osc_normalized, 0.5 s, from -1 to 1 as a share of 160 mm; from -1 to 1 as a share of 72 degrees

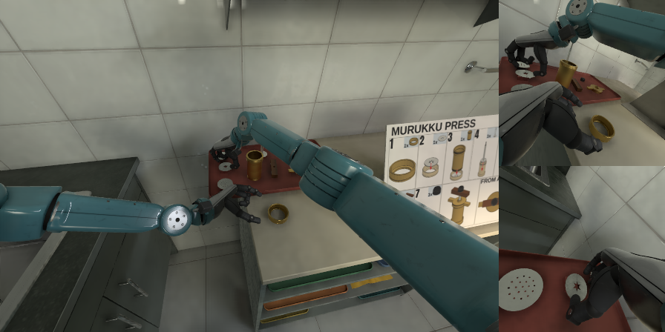R 709 -16 24, 1 1 -100, 67 74 2, 30, tips 15 16 110, 15 79 110, 6 43 74. L 494 -91 38, -23 -88 -42, -97 26 -1, 50, tips 15 -2 125, 15 -91 125, 6 -44 74. Base. Head -10 40. Camera 184 -15 454, 75 -13 -64, -17 -98 0

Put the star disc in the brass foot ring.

[-0.004, 0.003, -0.042, -0.006, 0.007, 0.005, 0.31, 0.000, 0.000, 0.000, 0.000, 0.000, 0.000, 0.000, 0.000, 0.000, 0.000, 0.000, 0.000, 0.000, 0.000, 0.000, -0.05, 0.000, 0.000, 0.000, 0.000, 0.000, 0.000, 0.000, 0.000, 0.000, 0.000, 0.000, 0.000, 0.000, 0.000]
